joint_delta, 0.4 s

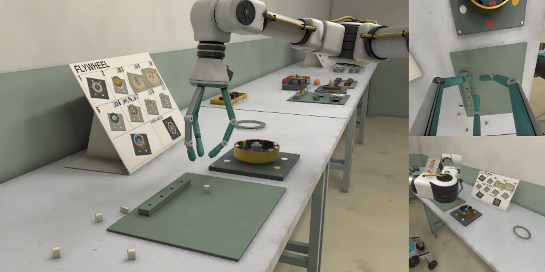R joints 87 54 -72 116 92 -94 -81, 566 -202 80, 1 14 -99, -79 60 8, 38, tips 0 -16 199, 13 7 198, -40 23 199. Torso joints 256. Base. Camera 207 598 356, 39 -88 -26, -91 -41 0

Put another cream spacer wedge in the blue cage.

R517348478406456501651500t500500500i500500499m500500500 B500500500
